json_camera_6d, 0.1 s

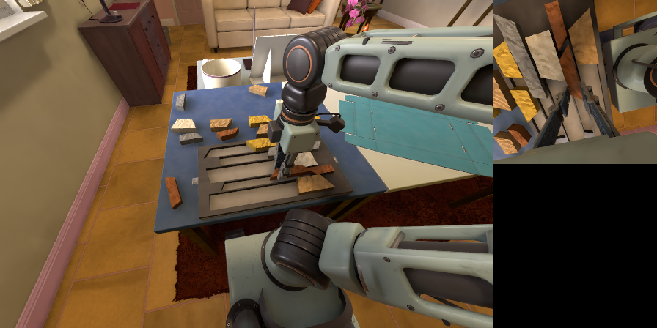R 98 13 463, 0 59 81, 18 79 -58, 25. Base. Camera 1252, 0 -59 -81
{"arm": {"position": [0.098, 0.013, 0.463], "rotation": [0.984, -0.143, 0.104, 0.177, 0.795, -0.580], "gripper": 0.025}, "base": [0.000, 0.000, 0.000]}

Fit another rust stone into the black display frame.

{"arm": {"position": [0.098, 0.016, 0.467], "rotation": [0.984, -0.141, 0.106, 0.176, 0.795, -0.580], "gripper": 0.013}, "base": [0.000, 0.000, 0.000]}
